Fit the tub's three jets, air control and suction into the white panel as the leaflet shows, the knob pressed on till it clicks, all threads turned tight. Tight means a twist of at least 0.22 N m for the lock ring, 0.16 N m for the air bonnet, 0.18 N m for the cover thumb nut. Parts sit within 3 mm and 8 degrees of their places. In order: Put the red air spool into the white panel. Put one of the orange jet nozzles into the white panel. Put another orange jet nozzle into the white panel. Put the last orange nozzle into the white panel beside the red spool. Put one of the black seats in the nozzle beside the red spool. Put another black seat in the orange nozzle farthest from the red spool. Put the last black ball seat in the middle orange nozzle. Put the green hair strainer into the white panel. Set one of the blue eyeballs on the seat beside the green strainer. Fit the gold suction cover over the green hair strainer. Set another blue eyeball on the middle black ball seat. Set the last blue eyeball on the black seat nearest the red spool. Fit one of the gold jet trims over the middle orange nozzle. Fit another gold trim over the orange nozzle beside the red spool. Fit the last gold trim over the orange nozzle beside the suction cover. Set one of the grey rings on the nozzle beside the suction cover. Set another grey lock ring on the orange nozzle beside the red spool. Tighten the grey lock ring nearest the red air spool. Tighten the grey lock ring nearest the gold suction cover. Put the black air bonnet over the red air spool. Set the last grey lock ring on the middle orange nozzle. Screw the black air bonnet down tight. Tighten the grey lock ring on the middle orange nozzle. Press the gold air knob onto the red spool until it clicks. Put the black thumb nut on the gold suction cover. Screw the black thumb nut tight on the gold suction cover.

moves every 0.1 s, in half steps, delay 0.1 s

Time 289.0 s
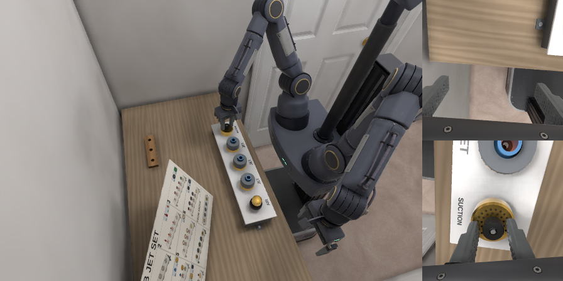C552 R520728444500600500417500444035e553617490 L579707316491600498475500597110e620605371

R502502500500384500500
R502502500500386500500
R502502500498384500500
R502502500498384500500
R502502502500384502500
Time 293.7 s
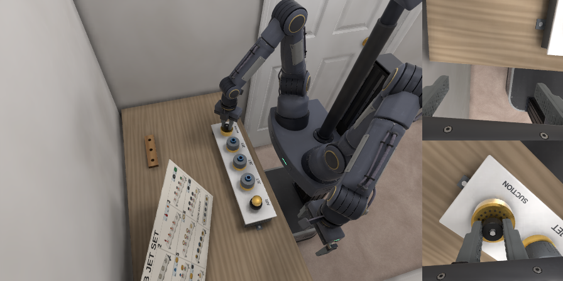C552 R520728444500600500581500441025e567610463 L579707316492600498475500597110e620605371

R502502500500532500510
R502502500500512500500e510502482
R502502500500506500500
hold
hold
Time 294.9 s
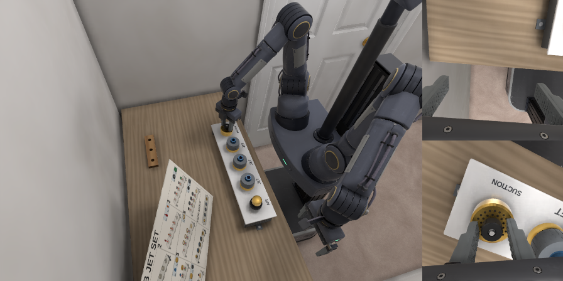C552 R520728444500600500577500436035e569611458 L579707316491600498475500597110e620605371

R502500500500388500500
R500500500500384500500
R500502500500384500500
R502502502500386500500
R502502502500388500500
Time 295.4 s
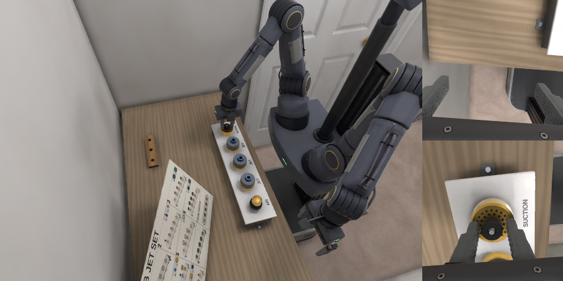C552 R520728444500600500594500534035e564611469 L579707316491600498475500597110e620605371

R502502500500388500500
R502502500500386498500
R502500502500386498500
R502500502500386500500
R502502500500386500500
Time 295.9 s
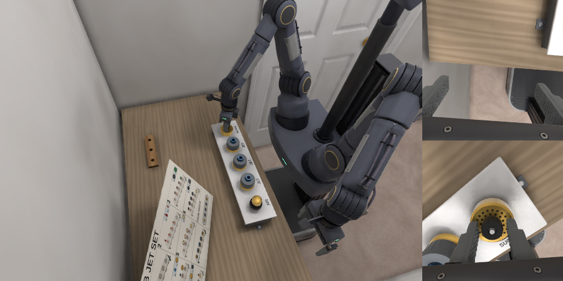C552 R520728444500600500521499598035e560612477 L579707316491600498475500597110e620605371

R502502500500386500500
R500502500500386500500
R502502502500386500500
R502502502500384500500
R502502500500386500500
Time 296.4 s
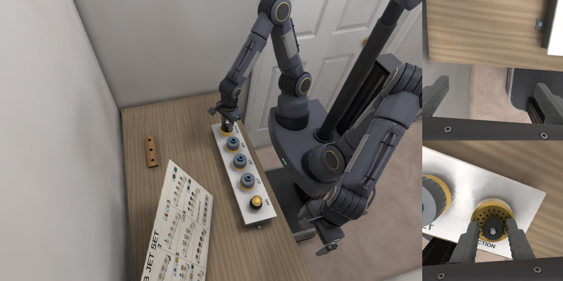C552 R520728444500600500428500569035e557614483 L579707316491600498475500597110e620605371

R502502500500388500500
R502502500500386500500
R502502502500384500500
R502502500500384500500
R502502500500386500500
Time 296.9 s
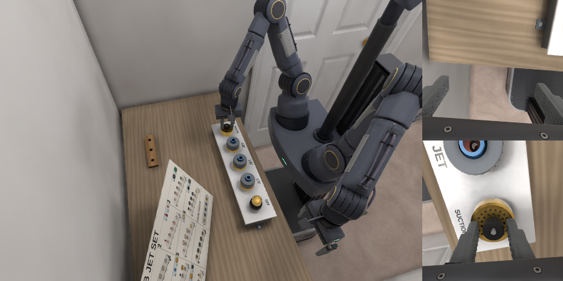C552 R520728444500600500403500475035e554616488 L579707316491600498475500597110e620605371

R502500500500388500500
R502500502500384500500
R502502500500384500500
R502502500500388500500
R502502500500388500500
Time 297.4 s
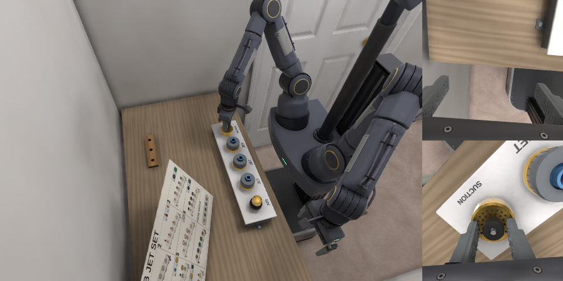C552 R520728444500600500471500404035e551618493 L579707316491600498475500597110e620605371

R502502500500386500500
R502502500500386500500
R502502502500392500465
R502502502498426500500
R502502500500466500500
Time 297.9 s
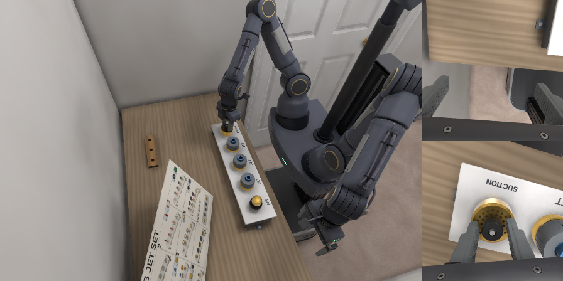C552 R520728444500600500565500424035e548622498 L579707316491600498475500597110e620605371

hold
R502502500500498500500
hold
hold
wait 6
R502504500500546500500
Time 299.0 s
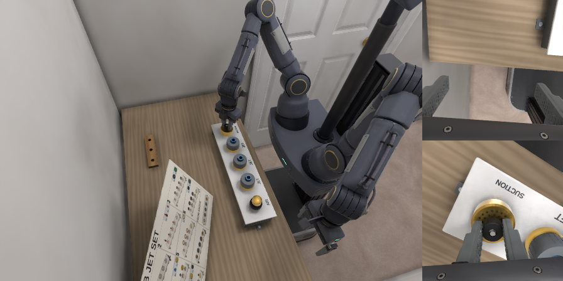C552 R520728444500600500576500434024e548622499 L579707316492600498475500597110e620605371

R502504500500590500500
R502504500500614500500
R502504500500618500500
R502504500500616500500
R502504502500614500500
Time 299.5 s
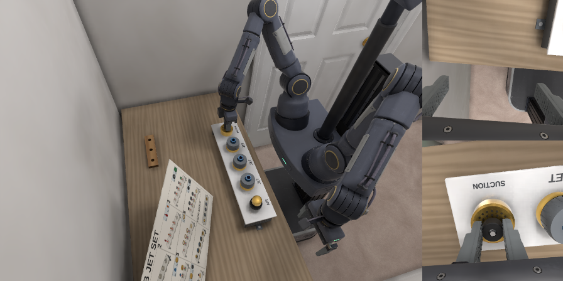C552 R520728444500600500514500401024e550620496 L579707316491600498475500597110e620605371

R502504502500618500500
R502504502500618500500
R502504502500616500500
R502504502500614500500
R501504504500614500500
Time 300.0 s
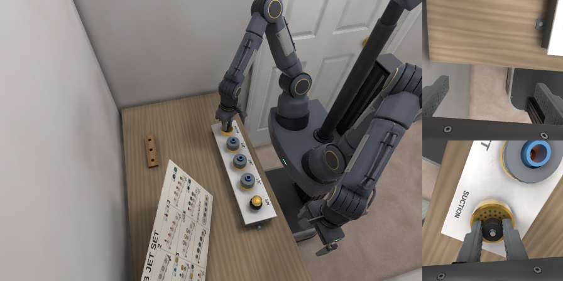C552 R520728444500600500422500437024e553617490 L579707316492600498475500597110e620605371

R503504505500616500500
R503504505500616500500
R503504505500616500500
R505504505500618500500
R505504505500616500500
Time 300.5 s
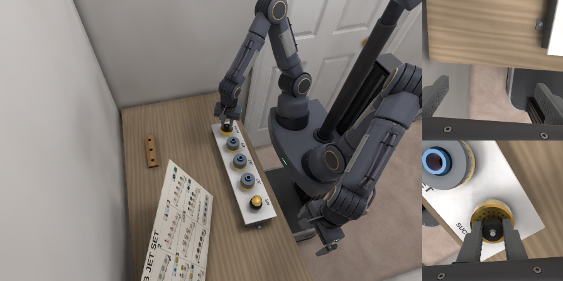C552 R519728444500600499406500533024e556615486 L579707316492600498475500597110e620605371

R505504503500614498500
R505504503500616498500
R507504504500616498500
R507504504500618498500
R507504504500614498500
